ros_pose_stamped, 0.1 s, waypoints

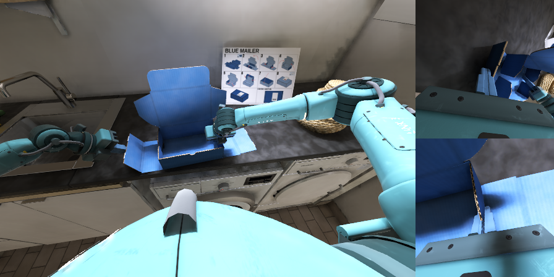R 524 -106 19, 46 4 -89, 8 -100 -1, 3. L 475 248 59, 37 -48 -79, 21 -79 58, 0. Base. Head -8 47. Camera 107 -11 478, 68 -9 -73, -14 -99 0
right_pose: {position: {x: 0.5242, y: -0.1064, z: 0.0185}, orientation: {x: -0.971, y: -0.037, z: -0.235, w: 0.012}}
right_gripper: {position: 0.0027}
left_pose: {position: {x: 0.4753, y: 0.2482, z: 0.0588}, orientation: {x: 0.934, y: 0.159, z: 0.152, w: 0.283}}
left_gripper: {position: 0.0000}
base: {forward: 0.0000, left: 0.0000, turn_left: 0.000}
head: {pan: -0.139, tilt: 0.822}

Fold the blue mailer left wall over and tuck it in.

right_pose: {position: {x: 0.5233, y: -0.1040, z: 0.0107}, orientation: {x: -0.970, y: -0.037, z: -0.240, w: 0.016}}
right_gripper: {position: 0.0005}
left_pose: {position: {x: 0.4759, y: 0.2282, z: 0.0734}, orientation: {x: 0.934, y: 0.157, z: 0.151, w: 0.282}}
base: {forward: -0.0003, left: -0.0004, turn_left: 0.000}
head: {pan: -0.142, tilt: 0.819}
